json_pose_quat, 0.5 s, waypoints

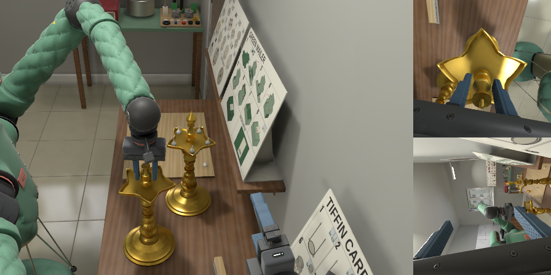R 624 -750 534, 15 99 7, 17 4 -98, 110. L 511 -324 307, 0 0 -100, -95 32 0, 37. Camera 338 -1176 1087, 31 74 -59, 94 -34 5
{"right": {"position": [0.624, -0.750, 0.534], "rotation": [0.721, -0.683, -0.003, -0.113], "gripper": 0.110}, "left": {"position": [0.511, -0.324, 0.307], "rotation": [0.000, -0.581, 0.814, 0.002], "gripper": 0.037}}

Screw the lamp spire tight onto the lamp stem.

{"right": {"position": [0.625, -0.750, 0.534]}, "left": {"position": [0.511, -0.323, 0.306], "rotation": [0.000, -0.596, 0.803, 0.003], "gripper": 0.002}}
